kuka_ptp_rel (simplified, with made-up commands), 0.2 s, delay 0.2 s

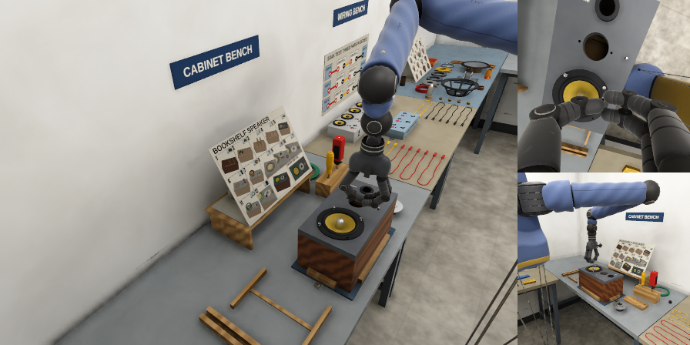R joints 99 41 -111 135 -75 -7 -1, 525 -173 256, 1 0 -100, -100 -6 -1, 0, tips 0 -11 158, 15 9 160, -15 7 159. Torso joints 895. Base. Camera 437 629 890, 40 -73 -56, -90 -44 -6

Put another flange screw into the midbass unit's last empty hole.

PTP_REL {A1 -0.43, A2 -4.57, A3 -3.05, A4 -2.80, A5 3.25, A6 -1.57, A7 1.20}
SET_index({index_x 0.0, index_y -0.9, index_z 0.2})
SET_torso({t1 5.6})
